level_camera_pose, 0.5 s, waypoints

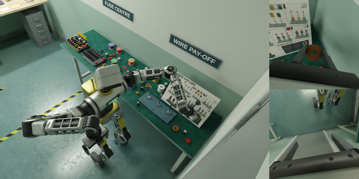R -152 879 362, 0 100 0, 68 0 73, 110. L 505 1086 677, 68 71 18, 26 0 -97, 51. Base. Camera 1315, 3 77 64, 100 -4 0
R462720341500600500568500573110 L626771419568571518526500403051 B500500500

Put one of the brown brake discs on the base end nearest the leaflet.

L626771419568571518526500403042 B367501488
